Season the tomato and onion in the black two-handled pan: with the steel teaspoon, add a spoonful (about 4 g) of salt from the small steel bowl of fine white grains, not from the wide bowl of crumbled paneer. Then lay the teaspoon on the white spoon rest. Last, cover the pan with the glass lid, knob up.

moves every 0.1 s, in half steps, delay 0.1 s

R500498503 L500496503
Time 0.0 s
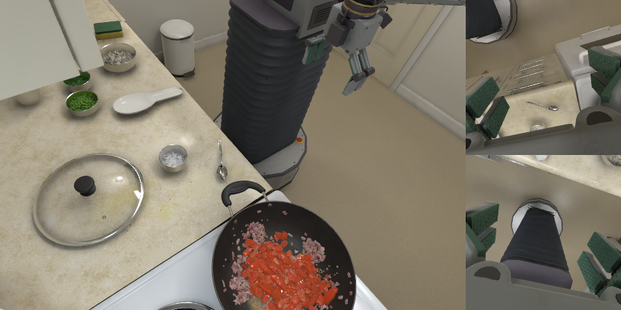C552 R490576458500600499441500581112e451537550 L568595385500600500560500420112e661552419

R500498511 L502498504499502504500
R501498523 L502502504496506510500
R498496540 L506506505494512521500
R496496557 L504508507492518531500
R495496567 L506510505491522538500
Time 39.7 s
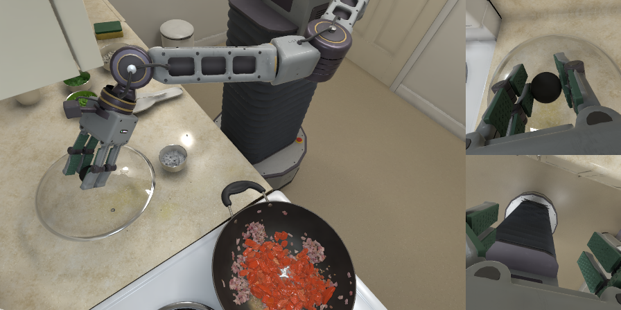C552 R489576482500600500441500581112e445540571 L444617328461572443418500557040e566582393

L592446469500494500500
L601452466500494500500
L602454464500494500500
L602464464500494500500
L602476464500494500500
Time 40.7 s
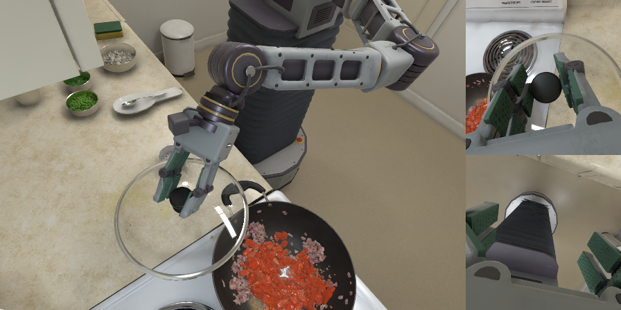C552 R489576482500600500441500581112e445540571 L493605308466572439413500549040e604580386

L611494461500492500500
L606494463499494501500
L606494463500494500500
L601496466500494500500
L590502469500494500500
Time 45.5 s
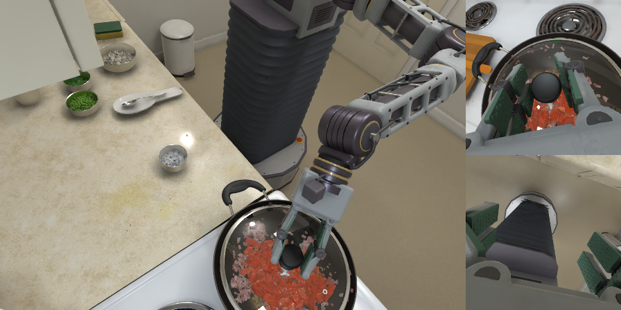C552 R489576482500600500441500581112e445540571 L540618290470567432408499540040e636582395

L500490506
hold
hold
L502496504
L502500504
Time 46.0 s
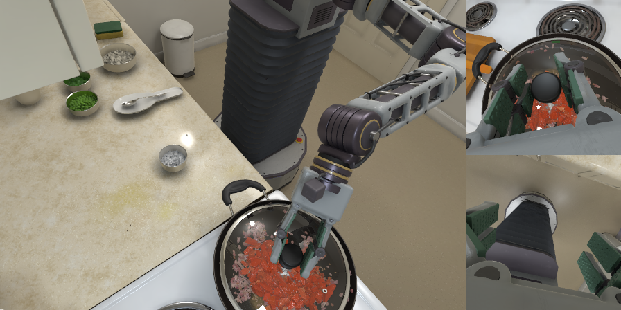C552 R489576482500600500441500581112e445540571 L539617290470567432408499540040e636582395

L502504504
L502506504
L502504504
L502502504
hold
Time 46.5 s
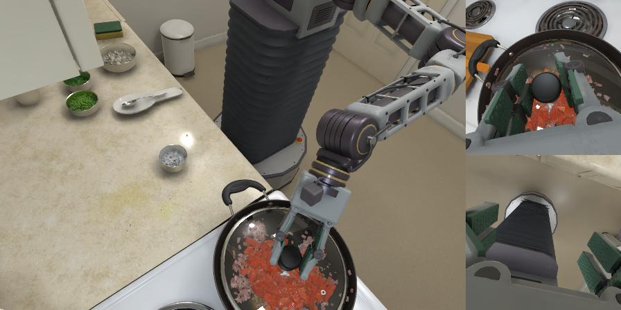C552 R489576482500600500441500581112e445540571 L540620290470567432408499540040e636582395

hold
hold
hold
hold
L499494504
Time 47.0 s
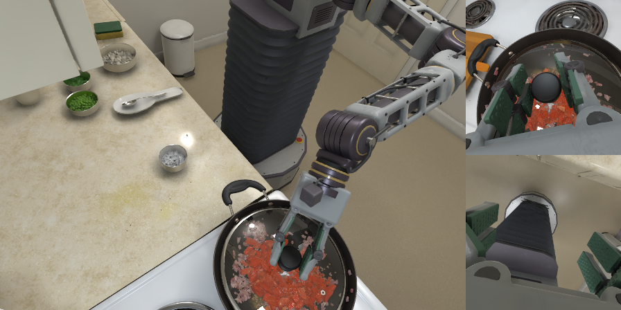C552 R489576482500600500441500581112e445540571 L540620290470567432408499540040e636582395

L500498503499500499530
hold
L502496504
hold
L502496504500500500504
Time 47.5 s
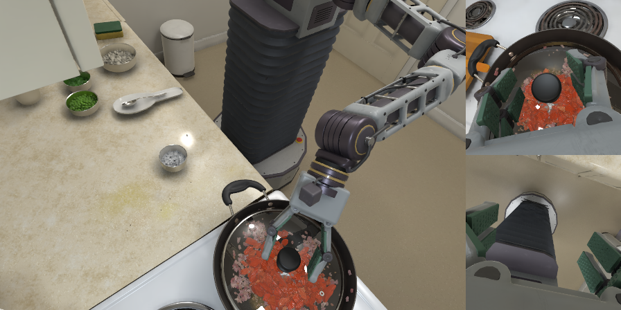C552 R489576483500600500441500581112e445540571 L539620290470566432408500540071e636582395

L502492507
L503482511
L506466517
L511452524
L514440535
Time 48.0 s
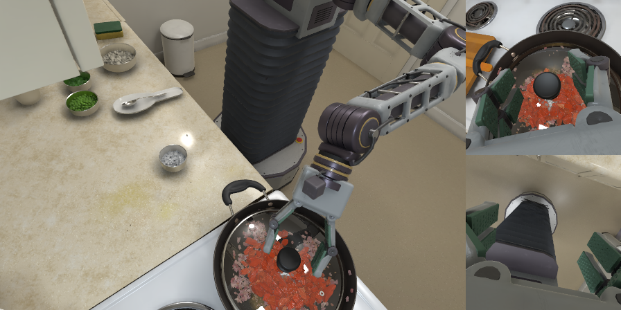C552 R489576482500600500441500581112e445540571 L540616292470566431408500540075e637582395

L517436543
L518432548
L518438548
L514450538
L509468525
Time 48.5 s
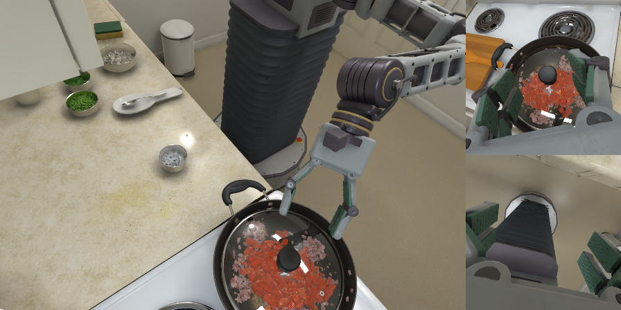C552 R489576482500600500441500581112e445540571 L545601302470566431408500540075e645579399

L505482513
hold
hold
hold
L502496504
hold
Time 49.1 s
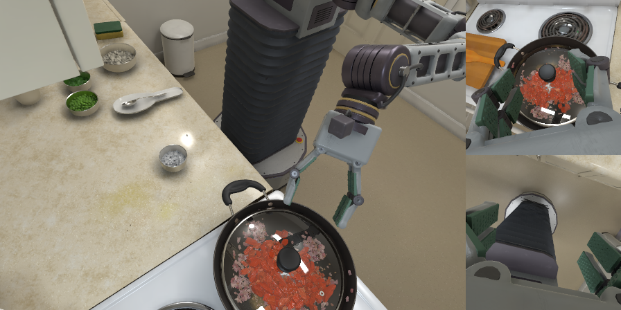C552 R489576482500600500441500581112e445540571 L546598304470566432408500540075e646579400

hold
hold
hold
hold
hold
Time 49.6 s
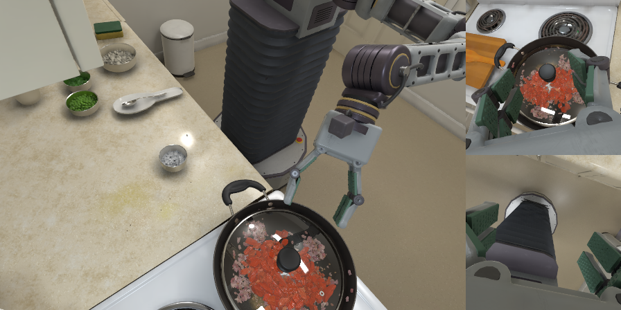C552 R489576482500600500441500581112e445540571 L546598304470566432408500540075e646579400

hold
hold
hold
hold
hold
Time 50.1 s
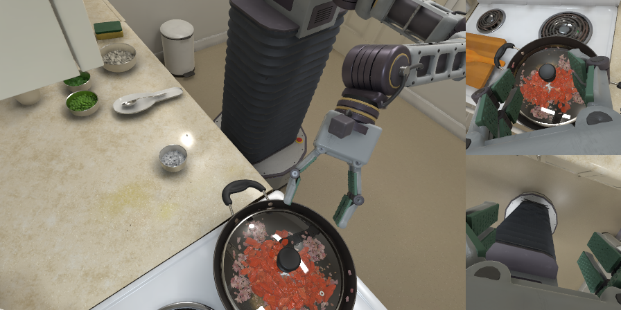C552 R489576482500600500441500581112e445540571 L546598304470566432408500540075e646579400

done
